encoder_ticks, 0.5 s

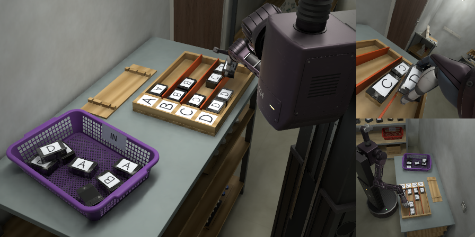R joints -33 6 77 106 -1 -64 66, -31 -609 106, 9 -31 -95, -54 -81 21, 79, tips 12 -10 103, 17 81 105, 4 82 105, -11 83 102, -23 78 91. Torso joints 810. Base. Camera 516 708 924, -20 -77 -61, -97 25 1
1667,2116,2924,3258,2035,1324,2793,79,12,-10,103,17,81,105,4,82,105,-11,83,102,-23,78,91,810,0,0,2048

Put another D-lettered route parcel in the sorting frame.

1665,2167,2973,3097,2012,1399,2822,64,12,4,106,17,73,106,4,77,105,-10,80,103,-23,78,91,809,0,0,2048
